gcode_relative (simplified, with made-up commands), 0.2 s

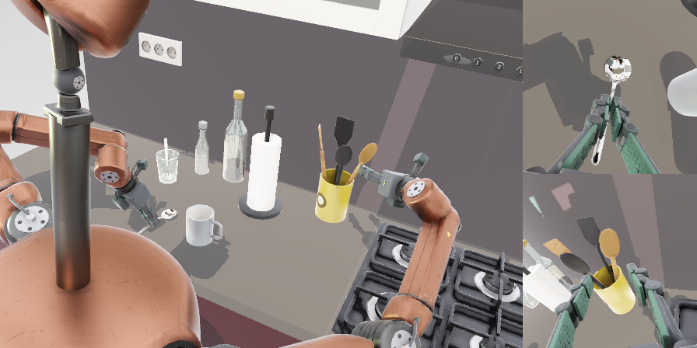R 872 -83 247, 59 75 -31, 73 -65 -20, 60. L 467 390 27, 47 3 -88, 6 -100 0, 6. Camera -228 -565 897, 67 54 -51, 66 -74 8

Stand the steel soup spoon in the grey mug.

T1 G91 G1 X0.0 Y0.2 Z0.0
T2 G91 G1 X-0.3 Y0.1 Z12.3 A0.2 B0.3 C-0.8 S0.0
